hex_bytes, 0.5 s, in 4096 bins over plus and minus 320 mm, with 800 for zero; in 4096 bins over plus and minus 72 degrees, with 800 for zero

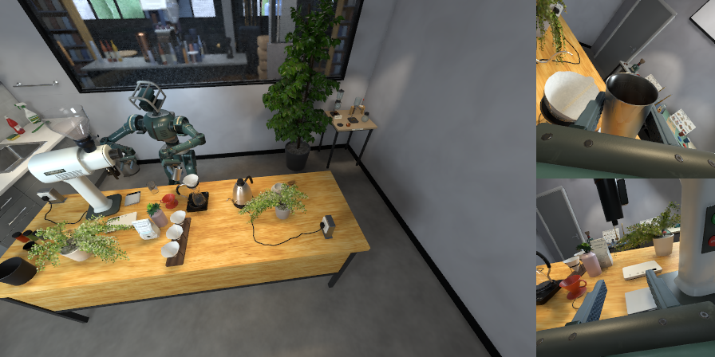R -1155 1065 1196, 28 9 -96, -96 -1 -28, 60. L -623 914 979, 61 17 -77, -61 -51 -60, 57. Base. Camera 1274, 0 70 71, 100 0 0

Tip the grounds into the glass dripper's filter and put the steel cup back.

8008008008008008007448118188DE7B48394EF91C800800800
